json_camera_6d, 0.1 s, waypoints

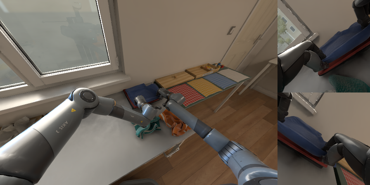R 167 31 815, -21 37 91, -38 -88 27, 4, tips 15 28 124, 24 48 124, 6 50 126, -13 49 122. L 5 85 754, -21 36 91, 36 89 -27, 4, tips 18 -31 124, 24 -52 125, 6 -51 126, -13 -48 121. Base. Head -5 42. Camera 1384, 0 -74 -67
{"right": {"position": [0.167, 0.031, 0.815], "rotation": [-0.901, 0.289, -0.324, -0.381, -0.885, 0.268], "gripper": 0.004, "thumb": [0.015, 0.028, 0.124], "index": [0.024, 0.048, 0.124], "middle": [0.006, 0.050, 0.126], "ring": [-0.013, 0.049, 0.122]}, "left": {"position": [0.005, 0.085, 0.754], "rotation": [0.909, -0.273, 0.315, 0.363, 0.891, -0.274], "gripper": 0.004, "thumb": [0.018, -0.031, 0.124], "index": [0.024, -0.052, 0.125], "middle": [0.006, -0.051, 0.126], "ring": [-0.013, -0.048, 0.121]}, "base": [0.000, 0.000, 0.000], "head": [-0.087, 0.733]}

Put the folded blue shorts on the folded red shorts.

{"right": {"position": [0.167, 0.030, 0.816], "rotation": [-0.902, 0.285, -0.325, -0.380, -0.882, 0.280], "gripper": 0.000, "thumb": [0.019, 0.053, 0.115], "index": [0.022, 0.034, 0.117], "middle": [0.006, 0.041, 0.121], "ring": [-0.012, 0.048, 0.121]}, "left": {"position": [0.005, 0.083, 0.753], "rotation": [0.910, -0.272, 0.313, 0.361, 0.890, -0.277], "gripper": 0.000, "thumb": [0.020, -0.059, 0.114], "index": [0.023, -0.035, 0.118], "middle": [0.006, -0.042, 0.120], "ring": [-0.013, -0.047, 0.121]}, "base": [0.000, 0.000, 0.000], "head": [-0.099, 0.743]}
